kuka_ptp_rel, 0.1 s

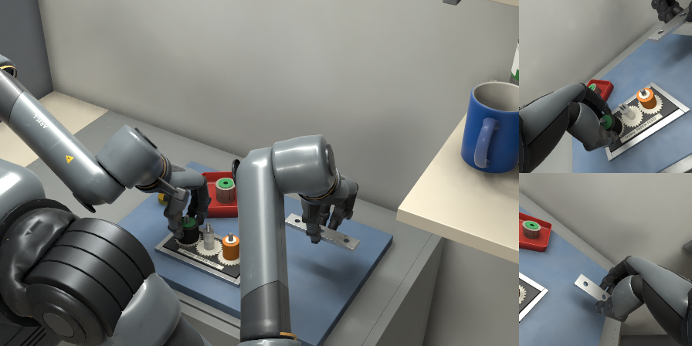R joints 9 32 -9 123 19 -89 29, 542 -278 119, 0 0 -100, 100 -8 0, 19, tips 17 27 123, 25 63 125, 6 63 125, -14 43 56. L joints 85 39 -101 118 38 -71 110, 500 -51 72, 0 -1 -100, -100 7 0, 32, tips 17 -21 124, 26 -70 126, 6 -68 125, -14 -43 56. Torso joints 635. Camera -315 -601 885, 72 37 -59, 46 -89 1

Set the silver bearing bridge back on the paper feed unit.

R: GRIP(4.4)
L: PTP_REL {A1 0.13, A2 0.11, A3 0.17, A4 0.18, A5 0.20, A6 -0.13, A7 -0.09}
L: GRIP(34.3)
L: SET_thumb({thumb_x -0.1, thumb_y 1.3, thumb_z 0.1})
L: SET_index({index_x 0.0, index_y -1.0, index_z 0.3})
L: SET_middle({middle_x 0.0, middle_y -1.3, middle_z 0.1})
